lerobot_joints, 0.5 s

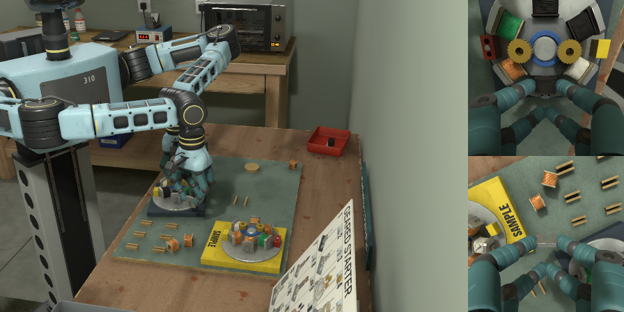R joints 97 0 -94 60 -82 90 49, 524 40 120, 0 0 -100, -98 -18 0, 18, tips 19 -16 129, 19 18 130, -19 5 130, -19 -4 131. L joints 112 49 -116 132 -86 74 -61, 349 146 66, 1 0 -100, -76 -65 -1, 20, tips 18 17 131, 19 -19 131, -19 -6 131, -19 6 131. Torso joints 669. Base. Camera 1252 -618 733, -60 66 -46, 74 67 -1
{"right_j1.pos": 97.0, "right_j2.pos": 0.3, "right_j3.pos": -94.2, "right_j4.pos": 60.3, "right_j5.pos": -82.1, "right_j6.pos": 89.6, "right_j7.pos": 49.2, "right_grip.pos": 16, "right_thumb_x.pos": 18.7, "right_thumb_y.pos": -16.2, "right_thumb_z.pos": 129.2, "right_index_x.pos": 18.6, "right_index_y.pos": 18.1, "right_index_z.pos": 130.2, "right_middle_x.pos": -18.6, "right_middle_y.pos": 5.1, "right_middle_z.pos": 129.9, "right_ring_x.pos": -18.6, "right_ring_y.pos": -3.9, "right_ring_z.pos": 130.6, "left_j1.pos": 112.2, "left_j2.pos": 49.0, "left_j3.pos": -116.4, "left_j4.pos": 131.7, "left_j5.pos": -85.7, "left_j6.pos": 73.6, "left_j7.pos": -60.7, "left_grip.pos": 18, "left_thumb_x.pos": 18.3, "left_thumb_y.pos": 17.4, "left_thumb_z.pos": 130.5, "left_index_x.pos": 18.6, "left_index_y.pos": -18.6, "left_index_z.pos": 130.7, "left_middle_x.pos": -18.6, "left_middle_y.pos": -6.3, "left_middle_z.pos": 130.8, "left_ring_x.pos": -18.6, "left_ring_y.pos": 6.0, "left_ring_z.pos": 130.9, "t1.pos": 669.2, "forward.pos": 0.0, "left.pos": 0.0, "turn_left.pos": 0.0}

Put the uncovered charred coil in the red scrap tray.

{"right_j1.pos": 97.0, "right_j2.pos": 0.3, "right_j3.pos": -94.2, "right_j4.pos": 60.3, "right_j5.pos": -82.1, "right_j6.pos": 89.6, "right_j7.pos": 49.2, "right_grip.pos": 3, "right_thumb_x.pos": 18.7, "right_thumb_y.pos": 12.1, "right_thumb_z.pos": 113.9, "right_index_x.pos": 18.6, "right_index_y.pos": -25.9, "right_index_z.pos": 99.2, "right_middle_x.pos": -18.6, "right_middle_y.pos": -33.1, "right_middle_z.pos": 95.5, "right_ring_x.pos": -18.6, "right_ring_y.pos": 35.7, "right_ring_z.pos": 93.8, "left_j1.pos": 112.3, "left_j2.pos": 49.3, "left_j3.pos": -116.5, "left_j4.pos": 131.9, "left_j5.pos": -85.7, "left_j6.pos": 73.7, "left_j7.pos": -60.8, "left_grip.pos": 1, "left_thumb_x.pos": 18.3, "left_thumb_y.pos": -13.1, "left_thumb_z.pos": 112.4, "left_index_x.pos": 18.6, "left_index_y.pos": 25.7, "left_index_z.pos": 98.8, "left_middle_x.pos": -18.6, "left_middle_y.pos": 35.1, "left_middle_z.pos": 93.6, "left_ring_x.pos": -18.6, "left_ring_y.pos": -36.4, "left_ring_z.pos": 92.7, "t1.pos": 669.2, "forward.pos": 0.0, "left.pos": -0.1, "turn_left.pos": 0.0}
